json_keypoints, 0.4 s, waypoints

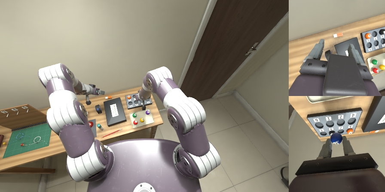R 532 23 152, 48 16 -86, -31 95 1, 36. L 566 358 188, 51 -11 -85, -20 -98 0, 80. Base. Camera 15 1 920, 57 -1 -82, -2 -100 0
{"right": {"points": [473.8, 3.6, 255.0, 540.6, -3.4, 151.7, 523.0, 50.1, 152.0]}, "left": {"points": [504.2, 371.3, 290.4, 555.8, 309.4, 188.5, 576.0, 407.0, 188.1]}, "base": [0.0, 0.0, 0.000]}

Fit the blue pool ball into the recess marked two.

{"right": {"points": [552.2, 46.0, 222.1, 622.3, 42.5, 121.3, 605.4, 92.4, 121.5]}, "left": {"points": [504.2, 371.3, 290.3, 555.8, 309.3, 188.4, 576.0, 406.9, 188.0]}, "base": [0.1, 0.1, 0.000]}
